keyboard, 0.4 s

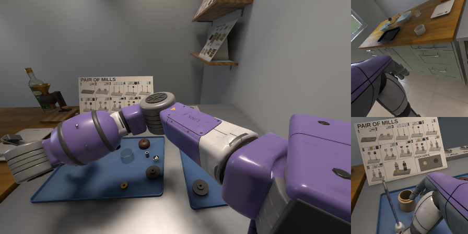R -376 355 344, -57 76 30, 44 -3 90, 44, tips 15 6 124, 15 87 125, 6 44 74, -10 40 66. L -501 208 -328, 0 100 0, 78 0 -62, 96, tips 15 12 123, 21 -106 124, 4 -106 125, -13 -107 122. Base. Head -52 31. Camera 1344, 0 51 86, 100 0 0

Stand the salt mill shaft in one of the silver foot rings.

R> a2 f3 w1 x16 thumb 0 12 0 index 0 -12 0
